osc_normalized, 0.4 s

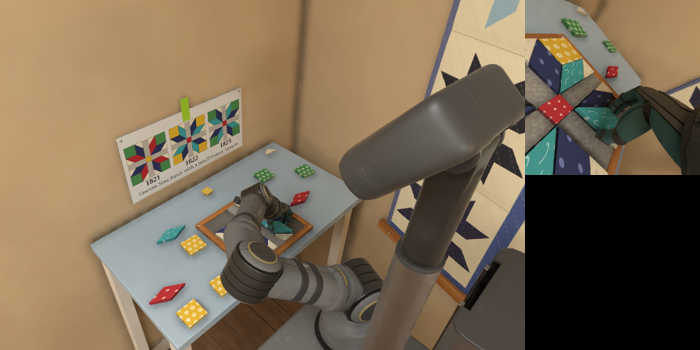R 397 -120 858, -1 0 -100, 4 -100 0, 35, tips 13 15 105, 18 63 105, 4 63 105. Base. Camera -133 481 1691, 55 -55 -63, -70 -71 1

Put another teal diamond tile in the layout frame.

[0.001, -0.008, -0.033, 0.012, 0.001, -0.021, 0.49, 0.000, 0.000, 0.000, 0.000, 0.000, 0.000, 0.000, 0.000, 0.000, 0.000, 0.000, 0.000]
